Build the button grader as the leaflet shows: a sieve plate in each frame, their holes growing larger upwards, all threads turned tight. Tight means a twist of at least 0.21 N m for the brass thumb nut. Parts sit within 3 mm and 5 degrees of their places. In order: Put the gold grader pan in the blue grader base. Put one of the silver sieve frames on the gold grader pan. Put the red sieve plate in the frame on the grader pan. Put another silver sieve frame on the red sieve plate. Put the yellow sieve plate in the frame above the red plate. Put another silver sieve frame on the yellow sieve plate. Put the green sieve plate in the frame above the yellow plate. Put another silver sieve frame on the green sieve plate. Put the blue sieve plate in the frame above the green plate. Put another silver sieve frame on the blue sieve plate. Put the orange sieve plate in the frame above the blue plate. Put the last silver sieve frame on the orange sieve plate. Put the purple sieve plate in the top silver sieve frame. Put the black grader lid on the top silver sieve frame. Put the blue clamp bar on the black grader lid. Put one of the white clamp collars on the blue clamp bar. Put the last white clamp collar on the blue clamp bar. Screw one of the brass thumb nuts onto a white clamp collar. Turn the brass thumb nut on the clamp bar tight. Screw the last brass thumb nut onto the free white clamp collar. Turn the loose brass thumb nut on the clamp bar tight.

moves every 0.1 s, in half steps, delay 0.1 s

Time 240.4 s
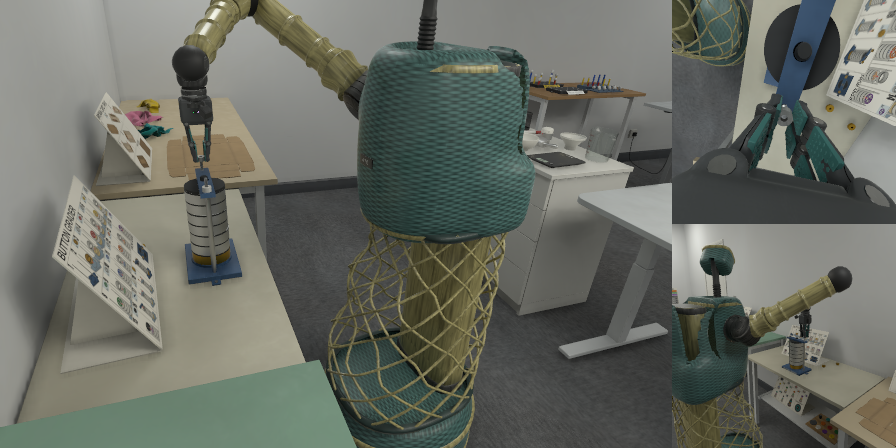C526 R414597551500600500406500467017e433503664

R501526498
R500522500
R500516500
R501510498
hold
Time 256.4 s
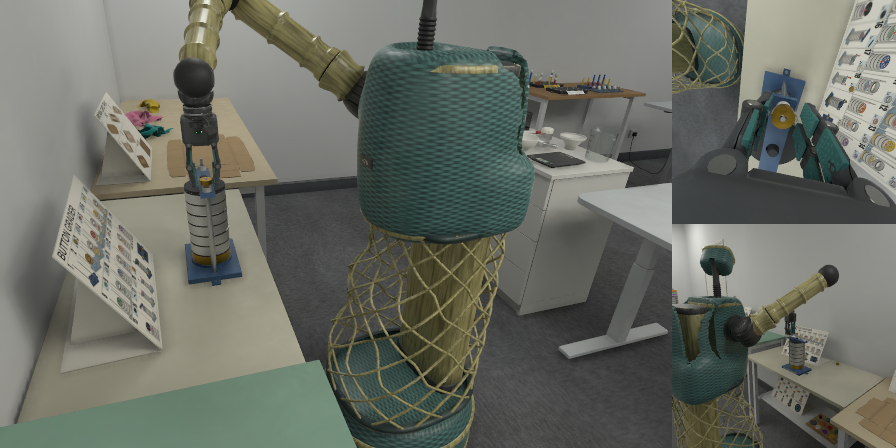C526 R426599514500600500407500463038e422499626

R503502500498394499500
R500500500498394499500
R500500500499394502500
R501500498499392502500
R501500498500400500500
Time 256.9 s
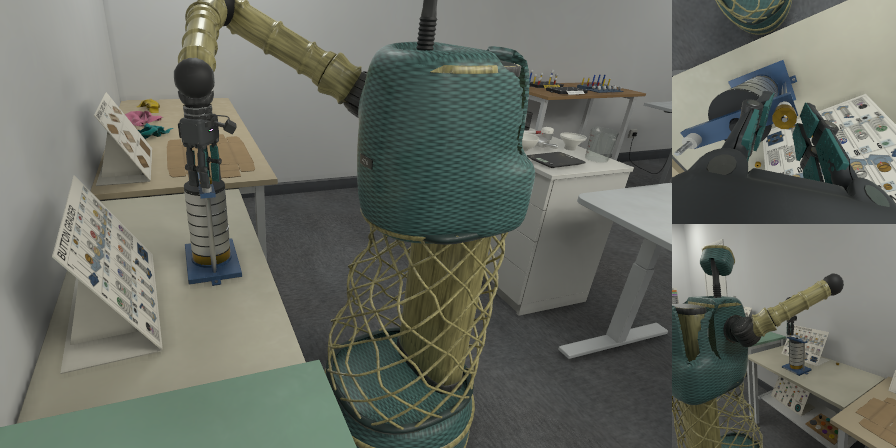C526 R426599514500600500480500402038e416510630

R500500500500438500500
R501500498500476500500
R501500498
hold
R500500500500502500462
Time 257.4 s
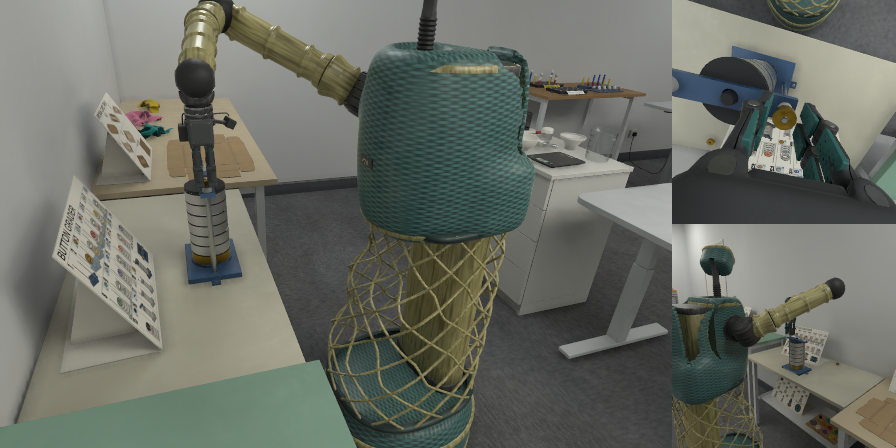C526 R426599514500600500528500404038e414514631

hold
hold
hold
R500500500500508500500
R500500500500544500500
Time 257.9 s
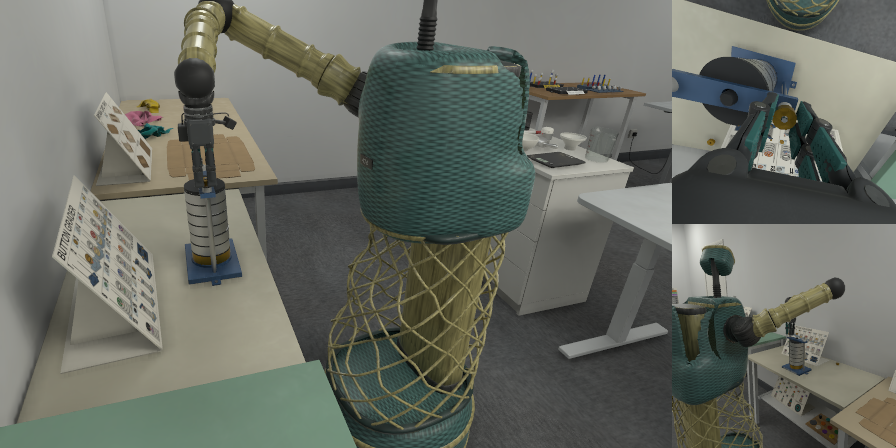C526 R426599514500600500527500404027e414514631

R500500500500584500500
R500500500500604500500
R500500500500608500500
R500500500501608498500
R500498500503608500500
